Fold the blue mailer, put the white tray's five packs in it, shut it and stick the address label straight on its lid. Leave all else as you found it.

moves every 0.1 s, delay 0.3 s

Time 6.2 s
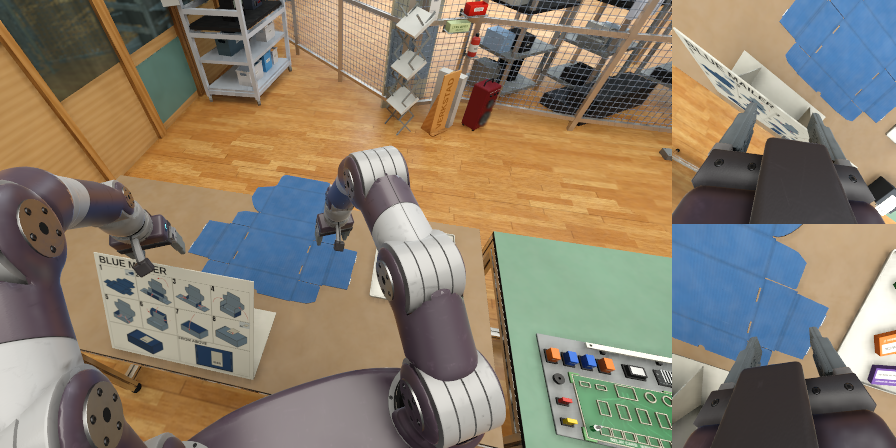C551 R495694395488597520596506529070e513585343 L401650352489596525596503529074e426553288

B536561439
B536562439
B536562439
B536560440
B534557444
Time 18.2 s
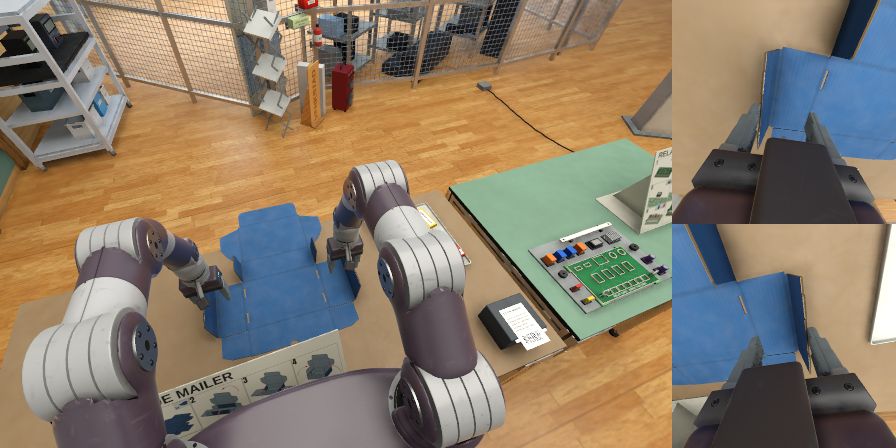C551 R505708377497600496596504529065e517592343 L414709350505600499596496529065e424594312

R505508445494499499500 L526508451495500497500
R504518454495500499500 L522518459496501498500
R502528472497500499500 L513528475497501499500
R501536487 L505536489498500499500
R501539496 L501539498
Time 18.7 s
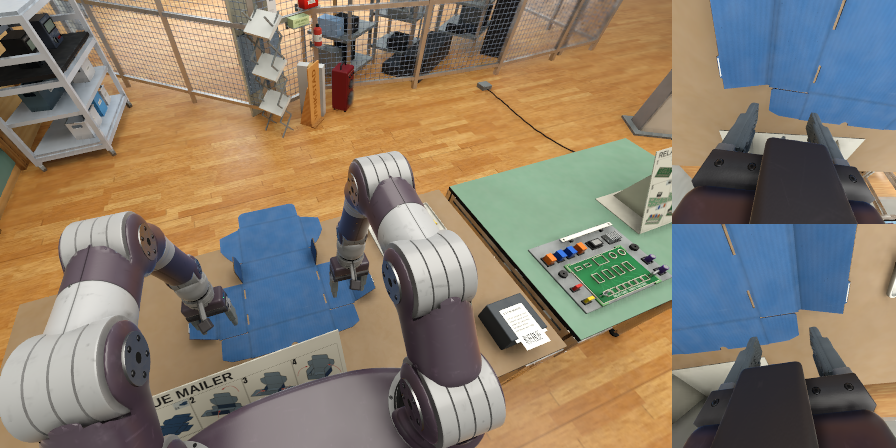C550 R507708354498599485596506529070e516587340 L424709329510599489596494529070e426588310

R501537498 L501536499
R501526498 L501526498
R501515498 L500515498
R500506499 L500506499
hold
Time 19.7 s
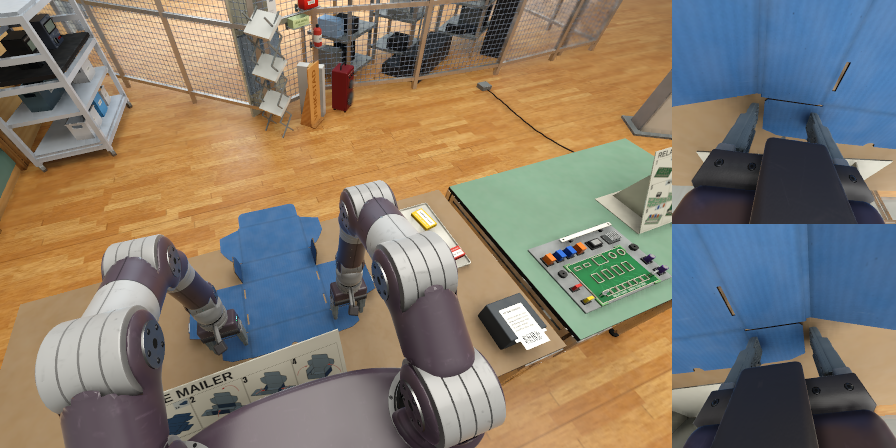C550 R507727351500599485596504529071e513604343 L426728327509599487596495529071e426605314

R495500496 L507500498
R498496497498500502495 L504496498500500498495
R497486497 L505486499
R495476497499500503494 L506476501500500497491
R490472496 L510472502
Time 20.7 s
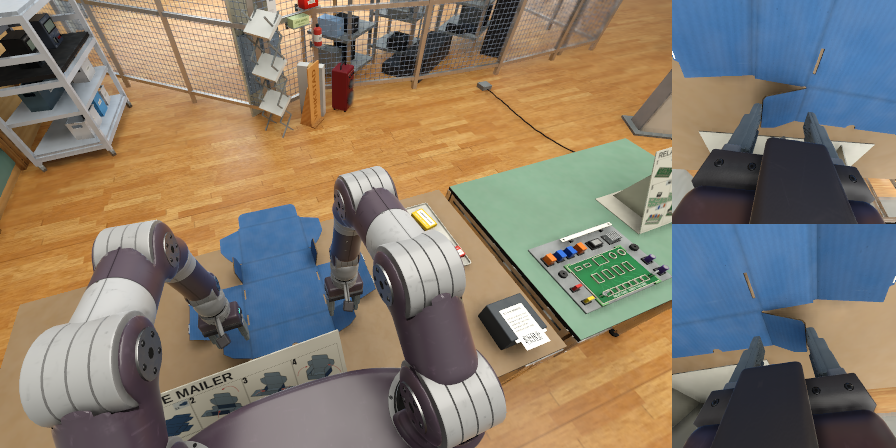C550 R502713348500599484596505528062e510591339 L432715327509599488595495530061e431592312

R474492492499500505500e488495496 L527492508501500495500e507496499
R474498491498500507489 L528498507502500493490
R476508491497500509500 L525508505503500490500
R480517492496500512491 L521516505504500488490
R486522494495500515500 L515521505505500485500
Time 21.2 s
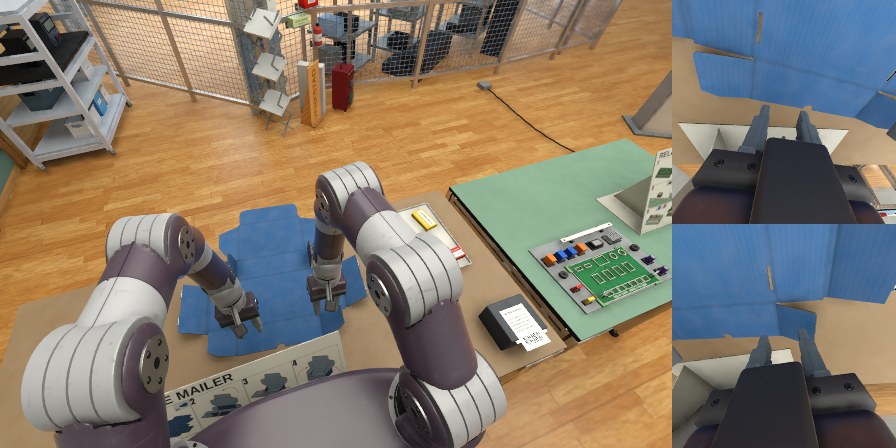C551 R489710343493598482595512529030e504589335 L445711331516598488595488529030e439590311

R491524497495500516494 L510525503505500484495
R495526498497500514500 L506526501505499487500
R498522498498500511500 L502522500504499490500
R504499501 L495500498503500494500
R506475505502497503512 L489477496502502498509
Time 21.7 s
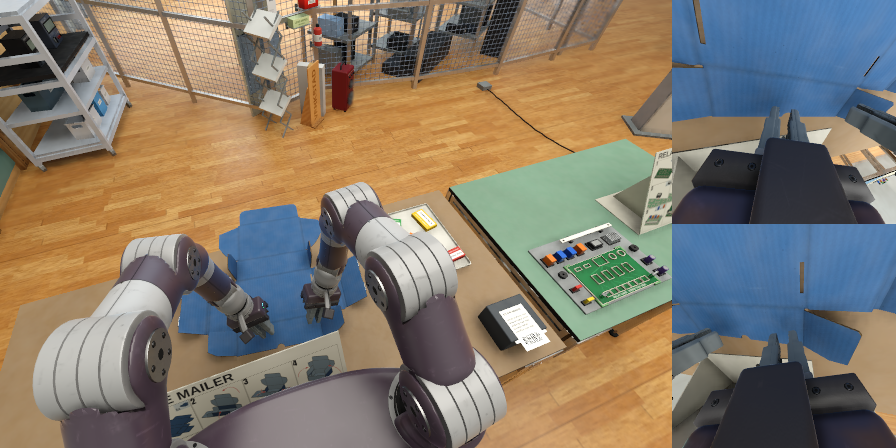C551 R482722341471592474589535527015e508603337 L453723333538592494590465527015e435605311

R497469510507488505500 L486466495503510501500
R486476514512479507511 L486467495504520502518
R477486517514473508500 L488473498504527503500
R473492519515472509511 L489478500504530503511
R472496518515472509500 L491483500505531503500
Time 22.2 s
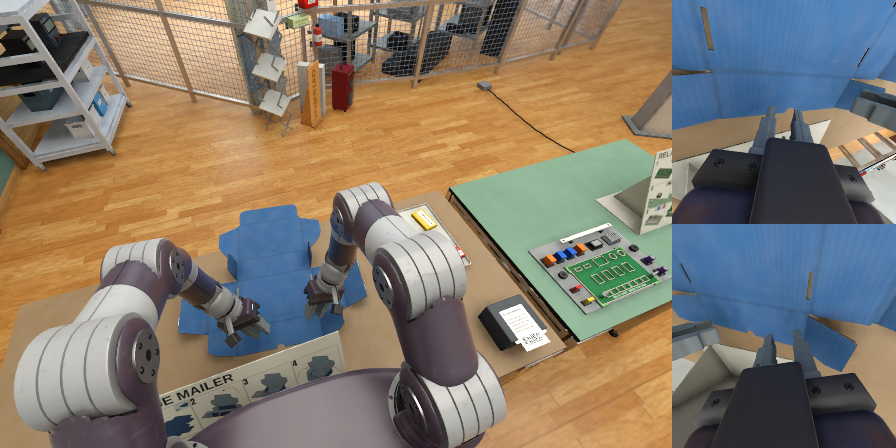C550 R480714345465591476580542544038e510598336 L448714332541591494591460513035e430598309

R472498516515473509511 L492485499505531503510
R471502513515472509500 L492488496505531504500
R470506512515472509511 L492491495505530504511
R468509511516472510500 L492495495505531504500
R468511511516473510511 L492497496505531503511
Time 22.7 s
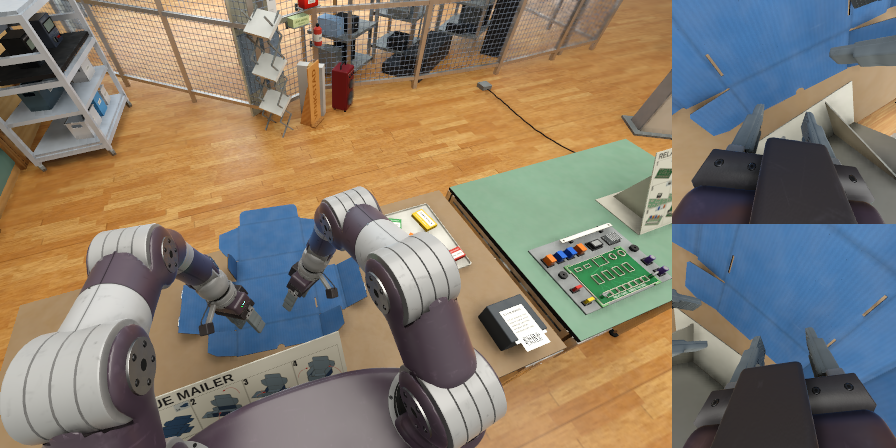C551 R465713354462591482539534586060e505602333 L443706331529594483585467460056e433590308

R468513509515473510500 L493498495505530503500
R468515507515474509506e488528500 L493501494506530504510
R472518502513478508500 L494506494506530504500
R478520496510482506500 L495512494505528503500
R488515496506490504500 L497519495503518502500
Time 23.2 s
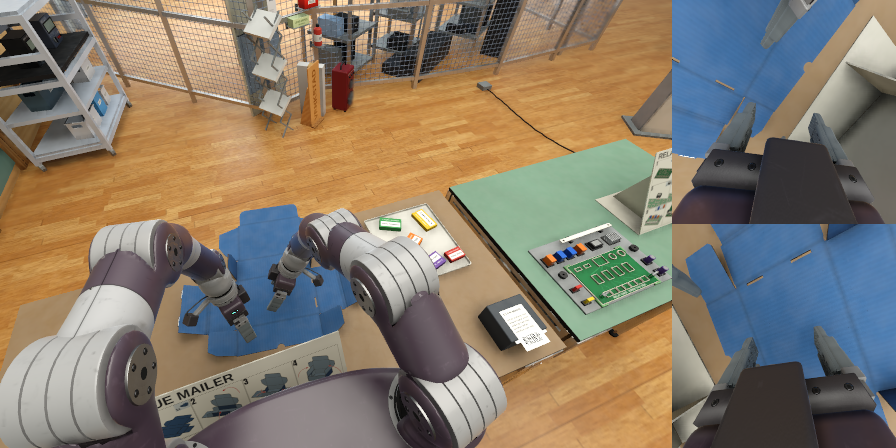C551 R448719359455588485487511599088e498614332 L439704329513597481552477418088e436587306

R496512498503497502500 L499527495
R500509500 L501529497
R501510499 L501527498
R501511498 L500517499
hold
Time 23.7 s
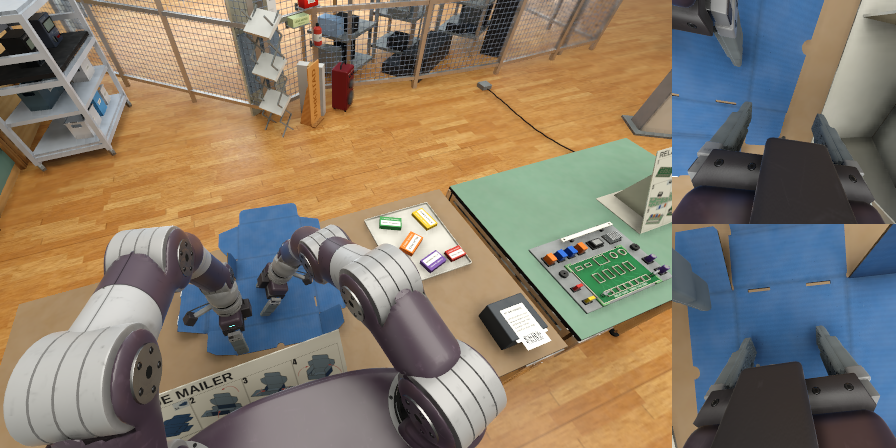C550 R441724359452587485470500596088e496622332 L437715328505598483528483406088e438594309

L500500501
hold
hold
hold
L499499501
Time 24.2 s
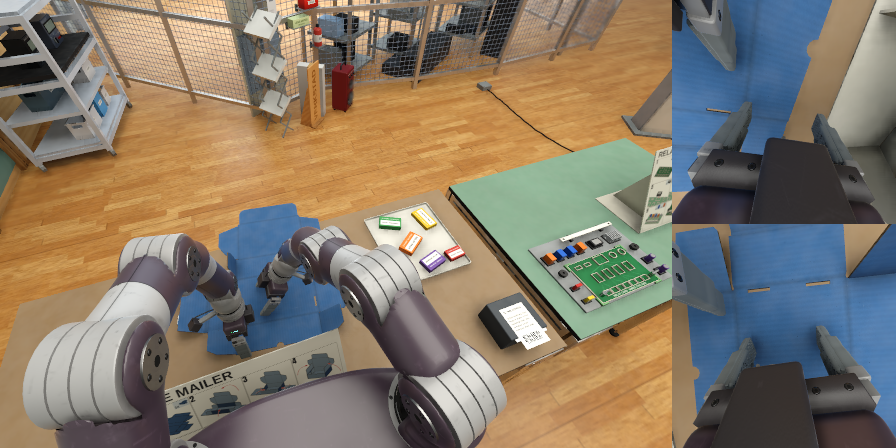C550 R441724360452586485470500596088e495623333 L437719328505599484529483406088e437598311

L499499502
hold
L500500501
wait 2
R505509498500500499500 L492490503498488499497
R509508498500499499500 L484480505495476498493
R513508498501498499500 L482481504494470498500
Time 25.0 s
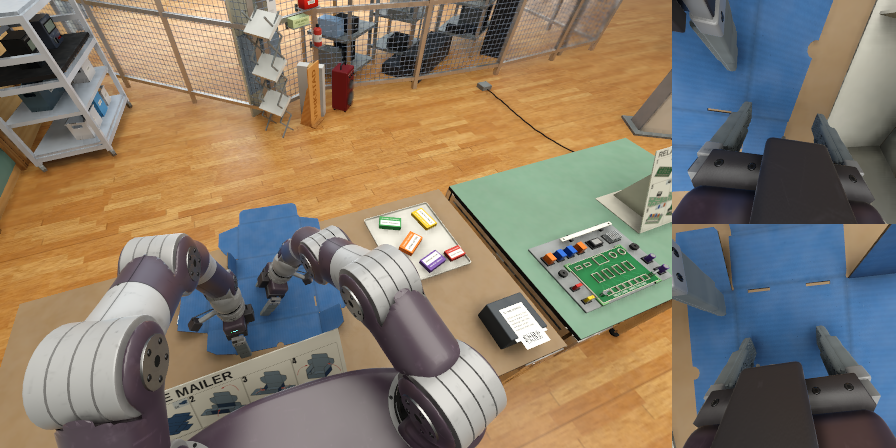C550 R441724360452586485470500596088e495623333 L437719328505599484529483406088e437598311

R515508497500497499500 L484489502494469498497
R516508497501497499500 L487495500494469498500
R516508496501497499500 L487497499494469497496
R516508496 L487498499494469497500
R515508496501497499500 L486499499494469498496
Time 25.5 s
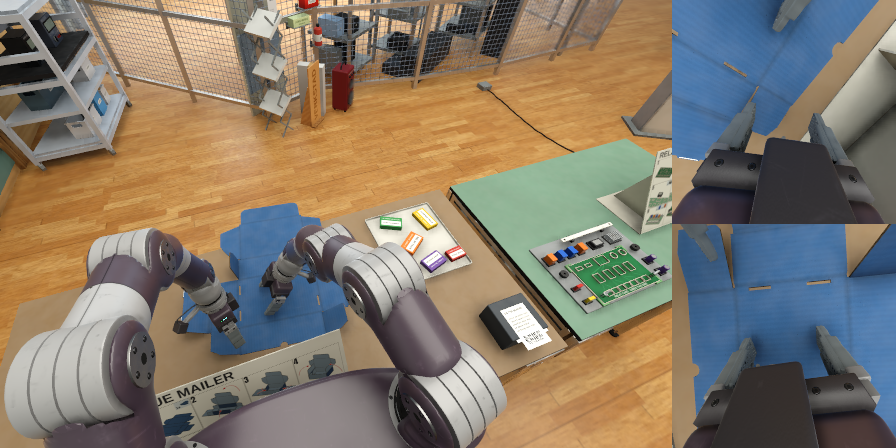C550 R446724360452586483467500595087e499622333 L429712329518596481570473433078e428595309

R515508496501497498500 L486499499494469498500
R514508496501497499500 L486500499495469498497
R510509496 L487503500495470498500
R507510496 L488508500495471498500
R504510497 L492518501496477498500
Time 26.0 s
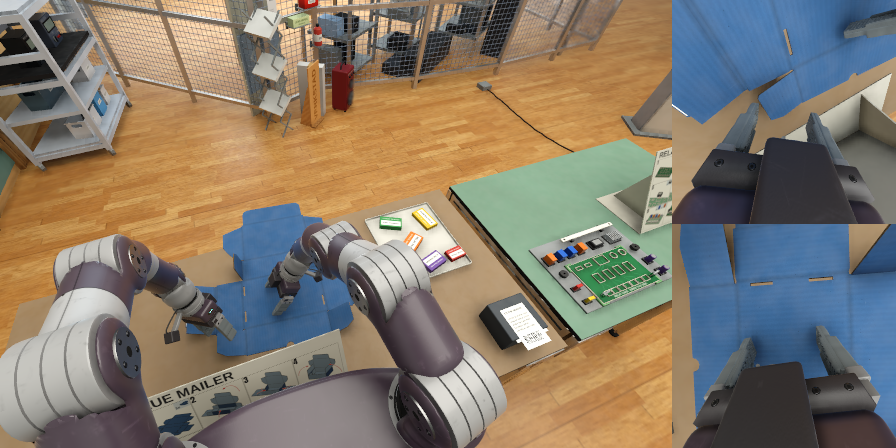C550 R451724360453586482464500593087e501621334 L421712329533593485592465484067e417597307

L496525501497485499500
L500519500
L501507500500498501500
hold
hold
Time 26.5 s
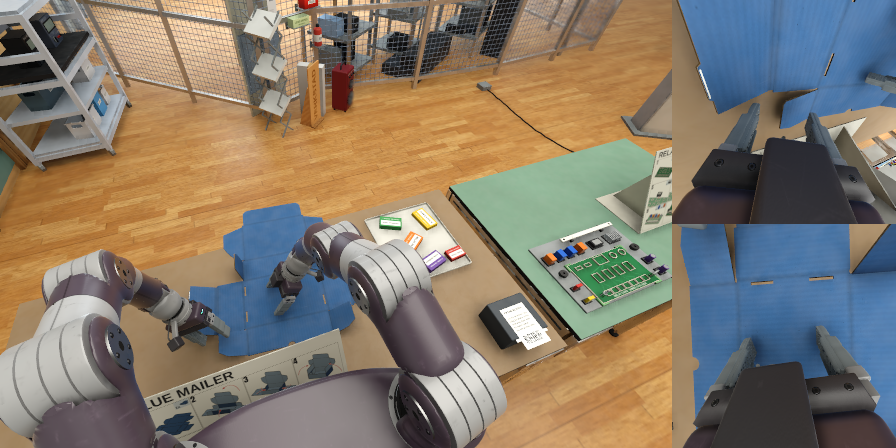C550 R451724360452586481463500593087e502621334 L417721329540591492591462519067e411606306

hold
hold
L502499500
hold
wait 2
L510501499500499500500
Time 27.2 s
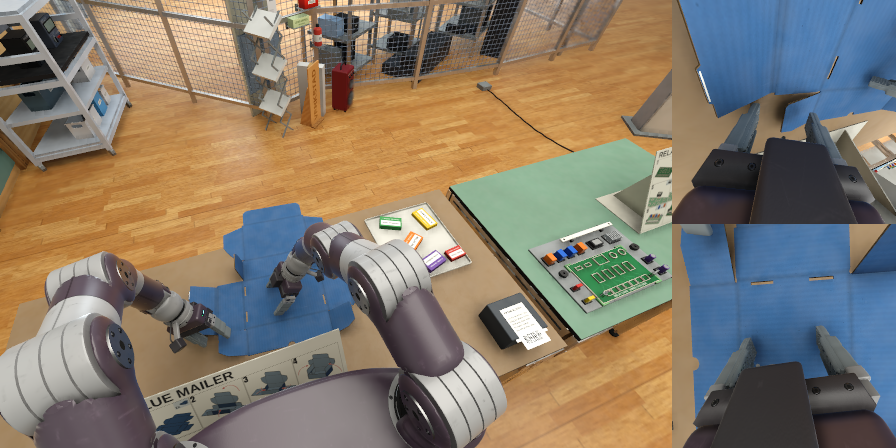C550 R451724360452586481463500593087e501622334 L417721329539592493591463519067e411606306

L519503499500498500500
L524504498500497500500
L523502499
L520493501499499502500
L517483502499499505500
L517480504498500509497
